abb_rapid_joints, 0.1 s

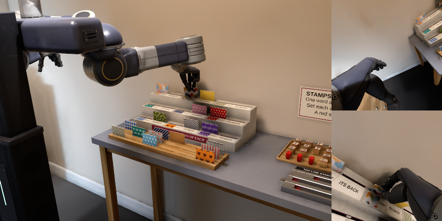R joints 27 91 -102 67 50 -56 68, 706 -191 181, 17 -10 -98, 96 -19 19, 0, tips 15 38 124, 24 52 126, 7 53 126, -10 41 61, -21 40 55. L joints -24 109 70 121 -80 -102 -96, 372 350 320, 0 0 -100, -100 0 0, 96, tips 15 12 123, 21 -106 124, 4 -106 125, -13 -107 122, -28 -104 102. Torso joints 572. Base. Camera -625 -808 589, 82 47 -33, 48 -88 -5
T_ROB_R: MoveAbsJ [27.1,91.2,-102.2,66.7,49.5,-56.4,67.8], vmax, fine, tool0;
T_ROB_R: g_MoveTo 0.0;
T_ROB_R: Set_thumb [15.5,38.4,124.5];
T_ROB_R: Set_index [24.3,51.7,125.8];
T_ROB_R: Set_middle [6.8,52.9,125.8];
T_ROB_R: Set_ring [-9.5,40.9,60.9];
T_ROB_R: Set_little [-21.3,40.0,54.7];
T_ROB_L: MoveAbsJ [-24.2,109.2,70.0,121.0,-79.7,-101.9,-95.6], vmax, fine, tool0;
T_ROB_L: g_MoveTo 96.0;
T_ROB_L: Set_thumb [15.1,12.0,123.1];
T_ROB_L: Set_index [21.1,-105.7,124.2];
T_ROB_L: Set_middle [4.0,-106.2,125.3];
T_ROB_L: Set_ring [-12.5,-106.9,121.5];
T_ROB_L: Set_little [-28.1,-104.4,102.2];
Set_torso [572.1];
Set_base [0.0,0.0,0.0];

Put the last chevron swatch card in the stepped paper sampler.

T_ROB_R: MoveAbsJ [29.6,89.9,-101.1,67.5,49.9,-53.4,67.6], vmax, fine, tool0;
T_ROB_R: g_MoveTo 0.3;
T_ROB_R: Set_thumb [16.8,44.3,122.7];
T_ROB_R: Set_index [23.7,48.5,125.0];
T_ROB_R: Set_middle [6.5,50.2,124.6];
T_ROB_R: Set_ring [-9.6,41.0,60.8];
T_ROB_R: Set_little [-21.1,40.0,54.5];
